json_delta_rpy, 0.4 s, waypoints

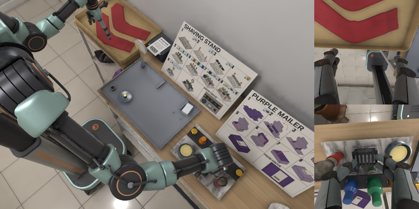R 373 -631 90, 1 2 -100, 0 100 2, 42, tips 0 -31 145, 12 28 147, -12 28 147. L 491 230 150, 0 0 -100, 0 -100 0, 126, tips 0 75 145, 12 -74 147, -12 -74 147. Base. Camera 131 -599 1032, 28 30 -91, 73 -69 0

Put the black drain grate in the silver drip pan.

{"right": {"position": {"x": 0.9, "y": 0.9, "z": -4.8}, "grip": 0.21, "thumb": {"thumb_x": 0.0, "thumb_y": 28.2, "thumb_z": -10.7}, "index": {"index_x": 0.0, "index_y": -22.7, "index_z": -7.8}, "middle": {"middle_x": 0.0, "middle_y": -22.7, "middle_z": -7.8}}, "left": {"position": {"x": -0.3, "y": 0.2, "z": 0.1}, "rotation": {"roll": -0.1, "pitch": 0.0, "yaw": 0.0}}, "base": {"forward": 0.0, "left": -0.1, "turn_left": 0.0}}
